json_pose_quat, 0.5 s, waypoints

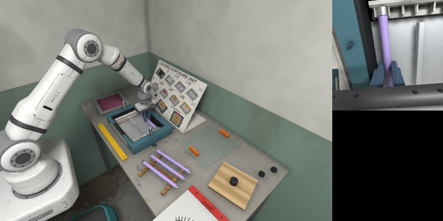R 600 185 36, 0 1 -100, -99 -11 0, 15. Base. Camera 273 -589 735, 40 68 -61, 86 -52 -1
{"arm": {"position": [0.600, 0.185, 0.036], "rotation": [0.003, -0.747, 0.665, 0.001], "gripper": 0.015}, "base": [0.000, 0.000, 0.000]}

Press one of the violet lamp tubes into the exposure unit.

{"arm": {"position": [0.599, 0.185, 0.025], "rotation": [0.002, -0.747, 0.665, 0.000], "gripper": 0.000}}
